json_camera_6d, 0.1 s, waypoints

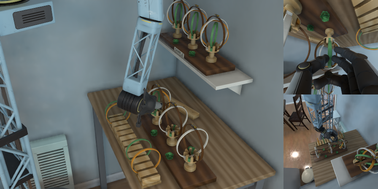R 38 43 1408, 28 6 96, -94 -18 29, 5, tips 0 -16 176, 30 18 178, 0 12 178, -30 -25 119. Base. Camera 949, 0 -86 -51
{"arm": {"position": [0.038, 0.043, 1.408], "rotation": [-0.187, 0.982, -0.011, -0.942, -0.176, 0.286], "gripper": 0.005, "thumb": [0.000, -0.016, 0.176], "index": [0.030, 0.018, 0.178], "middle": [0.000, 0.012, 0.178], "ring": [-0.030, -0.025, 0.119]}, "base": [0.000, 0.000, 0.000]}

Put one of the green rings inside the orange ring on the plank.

{"arm": {"position": [0.039, 0.044, 1.411], "rotation": [-0.171, 0.985, 0.016, -0.942, -0.168, 0.291], "gripper": 0.000, "thumb": [0.000, -0.010, 0.173], "index": [0.030, 0.018, 0.179], "middle": [0.000, 0.003, 0.174], "ring": [-0.030, -0.025, 0.119]}, "base": [0.000, 0.000, 0.000]}
